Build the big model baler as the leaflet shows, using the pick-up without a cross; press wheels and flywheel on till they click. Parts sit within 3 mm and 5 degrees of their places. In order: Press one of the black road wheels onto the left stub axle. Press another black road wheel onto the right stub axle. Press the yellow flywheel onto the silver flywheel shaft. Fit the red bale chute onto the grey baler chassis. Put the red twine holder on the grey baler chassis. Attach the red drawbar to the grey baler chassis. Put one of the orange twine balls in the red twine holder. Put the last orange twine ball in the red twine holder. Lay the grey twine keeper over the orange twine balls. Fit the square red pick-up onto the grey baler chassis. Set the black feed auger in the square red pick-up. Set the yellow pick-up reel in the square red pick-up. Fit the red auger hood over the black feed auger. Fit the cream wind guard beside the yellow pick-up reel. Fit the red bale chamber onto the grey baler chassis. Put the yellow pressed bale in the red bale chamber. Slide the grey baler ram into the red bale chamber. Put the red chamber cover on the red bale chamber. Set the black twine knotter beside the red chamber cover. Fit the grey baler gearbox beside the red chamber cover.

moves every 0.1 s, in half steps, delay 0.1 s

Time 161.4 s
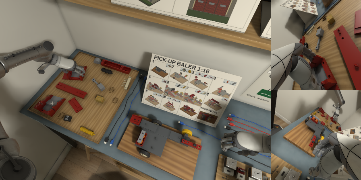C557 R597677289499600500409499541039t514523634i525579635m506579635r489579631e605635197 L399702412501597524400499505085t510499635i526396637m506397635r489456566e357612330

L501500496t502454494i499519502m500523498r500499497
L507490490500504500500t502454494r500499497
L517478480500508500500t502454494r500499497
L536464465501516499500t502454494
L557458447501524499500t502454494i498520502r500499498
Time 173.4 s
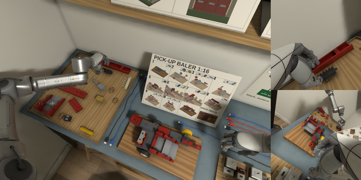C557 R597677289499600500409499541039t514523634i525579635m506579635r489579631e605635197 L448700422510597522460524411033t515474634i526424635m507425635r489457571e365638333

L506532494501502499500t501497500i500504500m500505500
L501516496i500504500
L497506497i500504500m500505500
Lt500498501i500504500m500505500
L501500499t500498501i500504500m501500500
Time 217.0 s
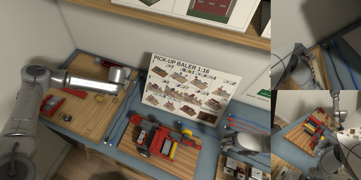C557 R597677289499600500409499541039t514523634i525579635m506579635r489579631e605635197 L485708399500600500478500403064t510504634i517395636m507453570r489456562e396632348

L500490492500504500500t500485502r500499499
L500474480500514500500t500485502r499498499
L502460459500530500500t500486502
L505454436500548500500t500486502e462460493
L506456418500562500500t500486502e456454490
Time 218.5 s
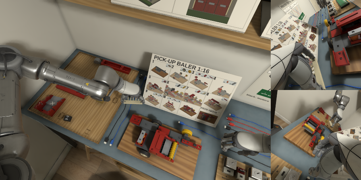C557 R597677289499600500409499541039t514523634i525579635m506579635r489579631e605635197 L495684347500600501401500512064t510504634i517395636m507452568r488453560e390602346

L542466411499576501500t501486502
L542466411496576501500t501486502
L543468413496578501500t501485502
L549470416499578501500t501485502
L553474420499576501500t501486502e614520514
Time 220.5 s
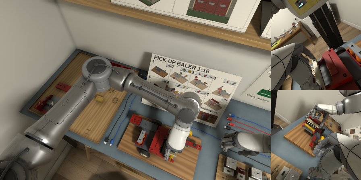C557 R598677289499600500409499541039t514523634i525579635m506579635r489579631e605635197 L534683295501600500533500594064t510504634i517395636m507452568r488453560e464616341

L494502500499500499500t501486502
L494504500500502497500t501486502
L494508500500502497500t501485502
L496512499t501485502
L496516499t501486502
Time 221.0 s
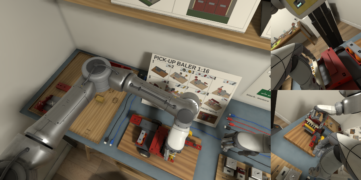C557 R598677289499600500409499541039t514523634i525579635m506579635r489579631e605635197 L534685295502600500534499594064t510504634i517395636m507452568r488453560e463617341

L497512500t501486502
L497506500t501486502
Lt501486502
Lt501486502
Lt501485502
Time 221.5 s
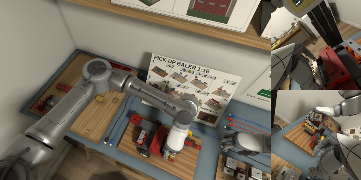C557 R598677289499600500409499541039t514523634i525579635m506579635r489579631e605635197 L534687295502600500534499594064t510504634i517395636m507452568r488453560e463619341

hold
Lt501493501i500507501
L497496500t500501500i500501500
Li500499500
hold
Lt500500501i500499500
Lt500501500
Lt500502500i500497500
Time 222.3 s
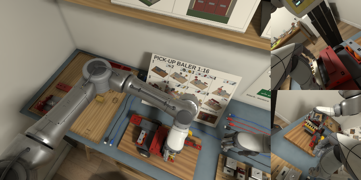C557 R598677289499600500409499541039t514523634i525579635m506579635r489579631e605635197 L534687295502600500534499594068t509506634i517392635m507452568r488453560e463619341

hold
Lt500501499i500498499m500501503r500502503
Lt500502499i500498499m500500506r501503507
Lm500500506r501503507
L497494500m500500506r500501506
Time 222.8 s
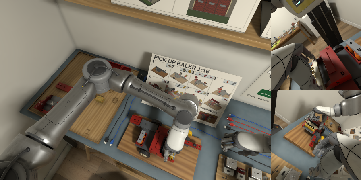C557 R598677289499600500409499541039t514523634i525579635m506579635r489579631e605635197 L534687295502600500534499594070t509509633i517392636m507452574r489456566e463619341

L497478500t500501500i500495498m500501504
L497464500r500500501e503478500
L496472499m500500502r500500501
L496488499m500500502r500500501
Li500496499r500500502
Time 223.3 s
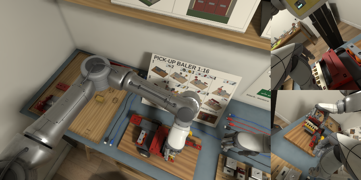C557 R598677289499600500409499541039t514523634i525579635m506579635r489579631e605635197 L534682295502600500534499594071t509510633i517392636m507453579r489456570e463615341

Lm500500501
Li500496499m500500501
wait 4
Lm500500501
Li503499500m499499512
Li506499500m498485537
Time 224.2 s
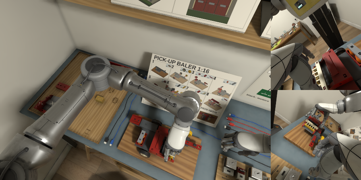C557 R598677289499600500409499541039t514523634i525579635m506579635r489579631e605635197 L534682295502600500534499594073t509510633i517388635m507453581r489456571e463615341

Li507499500m499461549
Li506499500m501439539
Lm502456518
Lm501473502
Lm500489499
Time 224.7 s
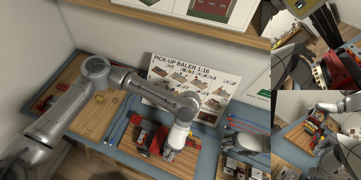C557 R598677289499600500409499541039t514523634i525579635m506579635r489579631e605635197 L534682295502600500534499594101t509510633i525388635m507396636r489456571e463615341

hold
L489490511500492500500t501494501i500503501m500506501
L474472534500476500500t501491501i500506501m500512501
L460460556499462499500t502489500i500509500m500512500
L448460576497450500500t502489500i500509499m500510499e402474535
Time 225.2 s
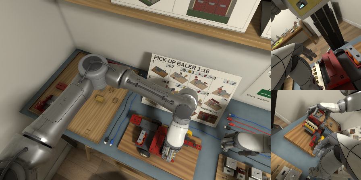C557 R598677289499600500409499541039t514523634i525579635m506579635r489579631e605635197 L531678300502600500523499597091t510502634i525393636m507397636r489456571e454612345

L443472587497442500500t502490500i500509499m500510500e388476532
L440486593499436501500t502490500i500509500m500510500e384478525
L438498594499434501500t502490500i500510500m500511500e381484516
L437504596497434500500t501496500i500510500m500505500
L437508596499436499500t501496500i500505500m500504500
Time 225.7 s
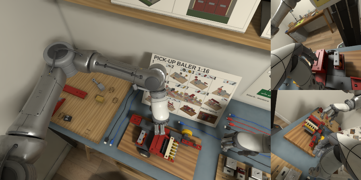C557 R598677289499600500409499541039t514523634i525579635m506579635r489579631e605636197 L517674323502600500469501595059t513487634i525409635m506413635r489456571e423607351

L436512594500436500500t500497500i500505500
L436514594500436500500t500501500i500501500m500501500e407488491
L438514594500436500500t500496500i500503500m500503500r500500499e417486487
L438514594500436500500t500499500i500501500m500501500r500500501e422490484
L438516594500436500500t500497500i500502500m500501500r500501500e428492481
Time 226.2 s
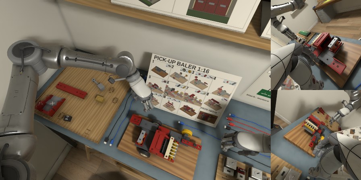C557 R597677289499600500409499541039t514523634i525579635m506579635r489579631e605635197 L501677348502600499422502562051t513483634i525415635m506416635r489456571e398604349

L438514594501436499500t500499500i500501500m500499500r500500501e439488481
L440514593501436499500e448488481
L440514593501434499500e455490483
L440514593501434499500e461490483
L440514593501436499500e469492486
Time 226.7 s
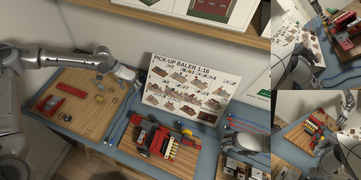C557 R597677289499600500409499541039t514523634i525579635m506579635r489579631e605635197 L486682373503600500400503508050t513482634i525416635m506416635r489456572e383600343

L440516593501436499500e479496490
L441518594503436500500
L441520594503436500500
L441520594504434499500
L440522593504434499500t500501500
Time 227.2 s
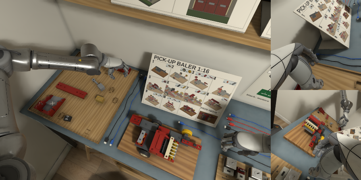C557 R597677289499600500409499541039t514523634i525579635m506579635r489579631e605635197 L470686398503600501412503453050t513482634i525416635m506416635r489456572e378602341

L441524591504436499500
L444526591503436500500
L448526584503442500500
L457526570503450500500
L471522548504464501500
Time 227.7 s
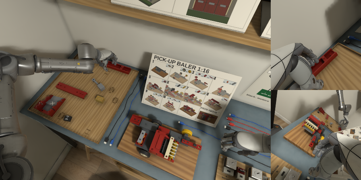C557 R597677289499600500409499541039t514523634i525579635m506579635r489579631e605635197 L455693422503600503450504414051t513483634i525416635m506416635r489456572e379612343

L489510523
hold
L501496499503500500500
hold
hold
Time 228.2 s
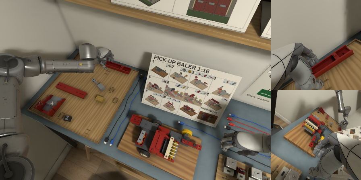C557 R597677289499600500409499541039t514523634i525579635m506579635r489579631e605635197 L453695427502600505460505408051t513483634i525416635m506416635r489456572e380614344

L506504494
L513512493
L523524489e521516510
L527532487e527520513
L521534490
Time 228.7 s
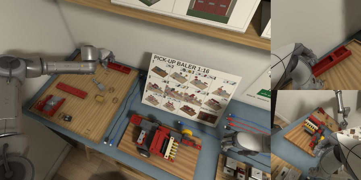C557 R597677289499600500409499541039t514523634i525579635m506579635r489579631e605635197 L456699425502600505460505409051t513483634i525416635m506416635r489456572e383616345

L511534492
L503526492
L497520489
L493510484
L492502477
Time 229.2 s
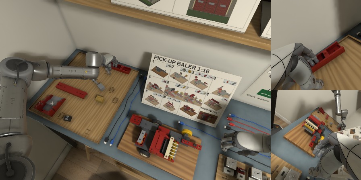C557 R597677289499600500409499541039t514523634i525579635m506579635r489579631e605635197 L458707424502600505460505409051t513483634i525416635m506416635r489456572e383621345

L490498476
L490496476
L492496480
L496492487
L501478496497500500500
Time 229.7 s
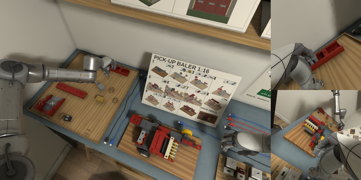C557 R597677289499600500409499541039t514523634i525579635m506579635r489579631e605635197 L456707419502600505460506409051t513483634i525416635m506416635r489456572e379620343

L504462504496498501500
L514454511489498506500
L525454514479500510500
L528462514479502510500
L523474509483500508500e554480517
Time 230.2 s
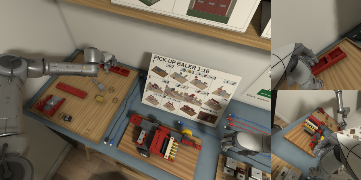C557 R597677289500600500409499541039t514523634i525579635m506579635r489579631e605635197 L459698421498600494460494408051t513483634i525416635m506416635r489456572e387612346

L511486503491500506500e535488510
hold
hold
hold
hold
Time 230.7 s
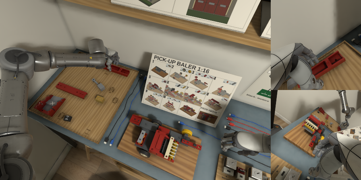C557 R597677289499600500409499541039t514523634i525579635m506579635r489579631e605635197 L461695422495599489460488409051t513483634i525416635m506416635r489456572e391610347

L500498497
L501496496
L503496494
hold
L500498497
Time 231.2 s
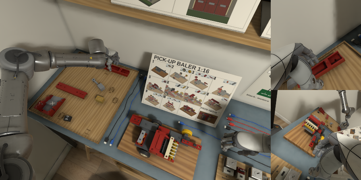C557 R597677289499600500409499541039t514523634i525579635m506579635r489579631e605635197 L461695421495599489460488409051t513483634i525416635m506416635r489456572e391610347

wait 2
L513496502
L525498506
L534518509500502500500
L532542510
L523548506
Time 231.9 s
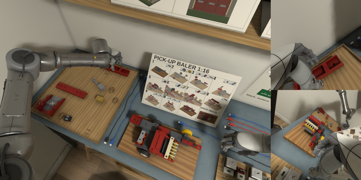C557 R597677289499600500409499541039t514523634i525579635m506579635r489579631e605635197 L467700423495599489460487409051t513483634i525416635m506416635r489456572e397614349

L510536501t500498500i500502500m500502500
L500522497t501495500i500505500m500505500
L499512496t501492500i500508500m500508500
L500506497t502490500i500505500m500505500
Lt501497500i500505500m500505500
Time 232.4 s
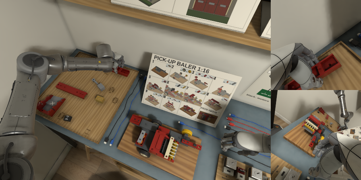C557 R597677289499600500409499541039t514523634i525579635m506579635r489579631e605635197 L469706424495599489460488409038t514477634i525423635m506422635r489456572e400618350

L500502497t500495499m500503499r500500499
Lt502478494i499512497m500511496r500500497
Lt504461486i498519494m500518493
Lt505457483i498521493m499520492r500500497
Lt505457482i498522493m499521492r500500497
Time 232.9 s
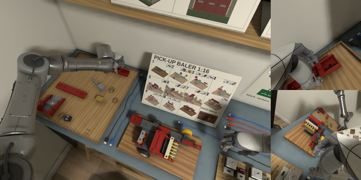C557 R597677289499600500409499541039t514523634i525579635m506579635r489579631e605635197 L469706424495599489460488409034t514475634i526425635m507424635r489456569e400619350

Lt505457482r500500497
L499498496499502499500t504459484m499520493r500500497
L496486484499508499500t504462485i497520494m499519493r500499497
L495474469500518500500t503465487i497518495m499517494r500499497
L491462442501536501500t503469490i498516496m500515495r500499497e462462490
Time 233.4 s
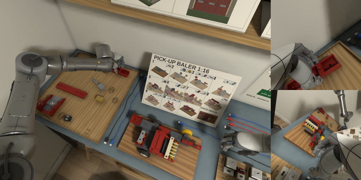C557 R598677290499600500409499541039t514523634i525579635m506579635r489579631e605635197 L468704421495599489454488412034t514475634i526424635m506424635r489455564e397617349

L485460414500554500500t502473491i498515496m500514495r500499497
L481462395500566500500t502475493i499514497m500513496
L480470385497572500500t502476494i498513497m499512496r500499499
L484472384497574500500t502475493i498514497m499513496r500499499
L491474385497574500500t502474492
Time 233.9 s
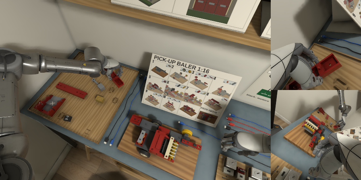C557 R597677289499600500409499541039t514523634i525579635m506579635r489579631e605635197 L464696396490599495414488450035t514475634i525424635m507424635r489454560e380606343

L501472390497576500500t502473492i499514496m500513495
L512472393497576500500t502471491i499516495m500515494
L526470398497578500500t503469490i498517495m499516494e511486503
L538472404499578501500t503468489
L545472406499580501500t503467489m499517494
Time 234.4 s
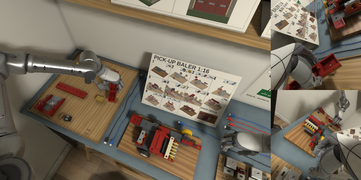C557 R597677289499600500409499541039t514523634i525579635m506579635r489579631e605635197 L467690370488599503402488515034t514475634i526425635m506424635r489454560e377601340

L546472404497580503500t503467489i498517495
L546472407497578500500t503467489
L547472408497578500500t503468489m499516494e562504526
L552472413497578500500t503469490i498516496m499515494e576504529
L560474416499578501500t503470490e592506530
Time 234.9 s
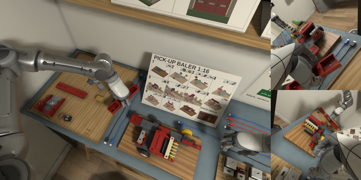C557 R597677289499600500409499541039t514523634i525579635m506579635r489579631e605635197 L479684347492599510435488575034t514475634i525425635m507424635r489454560e389601346

L573478423499578501500t502470491i498515496e613516532
L585480430499578501500t502471491e628516528
L595484437499576501500t502471491m500514495e644518521
L602488441500574500500t502471491e654524511
L602494444500572500500t502471491i499515496e656524498
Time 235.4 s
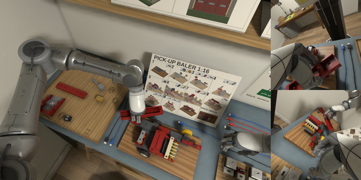C557 R598677289499600500409499541039t514523634i525579635m506579635r489579631e605635197 L501680330499599512497488599034t514475634i525424635m507424635r489454560e421605351

L595500448500568500500t502472491e649520486
L574508458500556500500t502472491
L551516469500538500500t502472491
L524524485501520499500t502472492
L506530494t502472492
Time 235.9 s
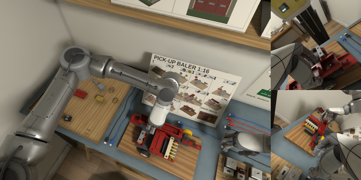C557 R598677289499600500409499541039t514523634i525579635m506579635r489579631e605635197 L519683321503599511539488591034t514475634i526424635m507424635r489454560e447610348

L503524497500502497500t502473492
L504516496t502473492
L506514497t502471491i498516496
Lt503468490i498517496m499515495
Lt503466488i497518495m499516494
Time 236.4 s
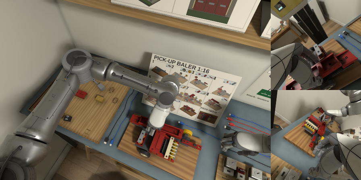C557 R597677289499600500409499541039t514523634i525579635m506579635r489579631e605636197 L518685321504599511540488591034t514475634i526424635m508425635r489454560e447612347

L504512499t503466488
Lt503466488
Lt504465488
L506514497499500501500t504465487m498517494
L509518497497502503500t504465488i498519495
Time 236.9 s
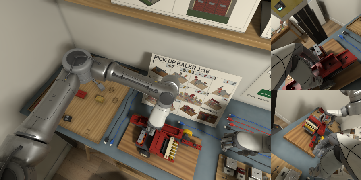C557 R597677289499600500409499541039t514523634i525579635m506579635r489579631e605636197 L519686321504599511540489591034t514475633i526424635m507425634r489454560e448613347

L511524497496504507500t503466488
L513528496496504507500t503466489i498518495
L513530496497504506500t503466489m499516495
L509526497t503466489
L506530497t503467489
